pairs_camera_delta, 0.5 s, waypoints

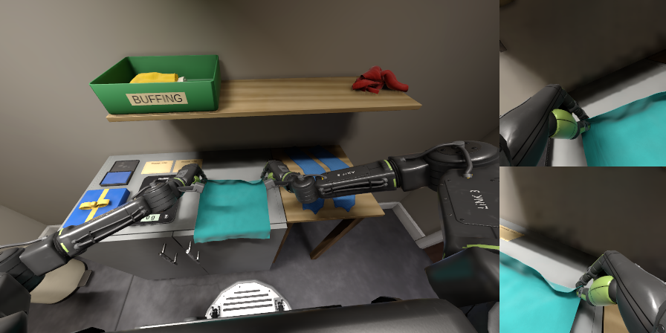R 55 44 667, -41 40 82, -9 -91 39, 0, tips 11 41 125, 18 51 126, 6 45 63, -10 43 56, -22 42 51. L -180 53 660, 28 35 89, 8 92 -38, 0, tips 13 -40 125, 16 -52 126, 6 -45 63, -10 -43 56, -22 -42 51. Base. Camera 1380, 0 -67 -75

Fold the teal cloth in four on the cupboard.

R: position x=+0 y=-4 z=+9 rotation rx=+0.7 ry=+0.0 rz=+0.0 thumb thumb_x=+5 thumb_y=+14 thumb_z=-5 index index_x=+1 index_y=-13 index_z=-5 middle middle_x=+0 middle_y=+0 middle_z=+0 ring ring_x=+0 ring_y=+0 ring_z=+0 little little_x=+1 little_y=-1 little_z=+1 | L: position x=+0 y=-6 z=+8 rotation rx=+1.0 ry=-0.2 rz=-0.3 thumb thumb_x=+3 thumb_y=-14 thumb_z=-5 index index_x=+2 index_y=+12 index_z=-4 middle middle_x=+0 middle_y=+0 middle_z=+0 ring ring_x=+0 ring_y=+0 ring_z=+0 little little_x=+0 little_y=+0 little_z=+0 | base forward=+0 left=+0 turn_left=+0.0
